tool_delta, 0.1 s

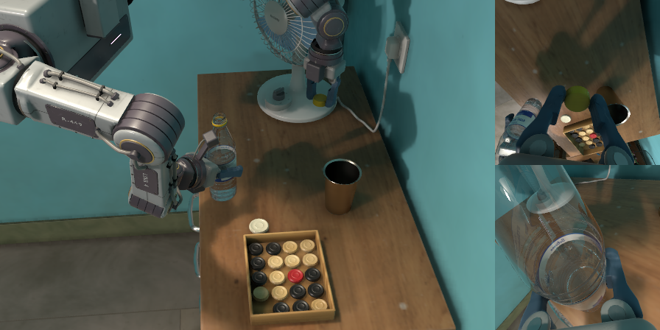R -63 813 907, 59 43 68, 76 0 -65, 60. L 144 703 996, -2 100 0, 79 1 -61, 30. Base. Camera 896, -1 67 74, 100 2 0

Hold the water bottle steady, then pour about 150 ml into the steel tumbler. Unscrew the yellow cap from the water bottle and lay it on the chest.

R499500500500500500495 L536520551498501539490 B500500500
